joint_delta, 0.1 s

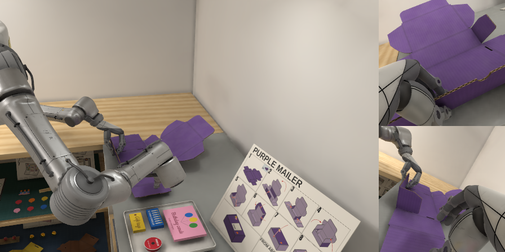R joints 12 60 -31 108 110 -40 -53, 509 -249 85, 4 45 -89, 46 79 42, 49, tips 13 18 134, 25 83 135, 6 84 135, -11 84 131. L joints 8 33 -48 116 12 -56 53, 488 91 26, -7 -32 -94, -97 23 -1, 0, tips 17 -41 133, 27 -54 134, 6 -55 132, -12 -55 130. Torso joints 833. Base. Camera 5 -1250 817, 49 76 -43, 85 -52 3

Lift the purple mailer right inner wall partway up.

R443460566476559491371501t500500500i500500500m500499500r500500500 L500516510504540527502500t504465482i494516491m500506498r500502499 B500500500
